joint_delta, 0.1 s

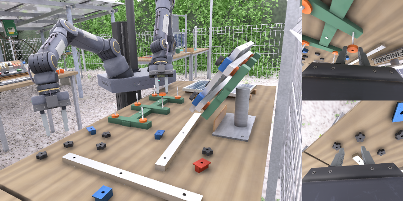R joints 49 58 28 45 -35 59 -27, 577 -594 73, 26 0 -97, 1 100 0, 46. L joints -48 55 -15 99 -39 12 44, 488 -119 106, 43 -25 -87, 50 87 0, 30. Torso joints 578. Base. Camera 1332 -659 362, -83 47 -29, 51 86 -5

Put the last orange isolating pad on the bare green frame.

L496510492501500488505471 B500500500
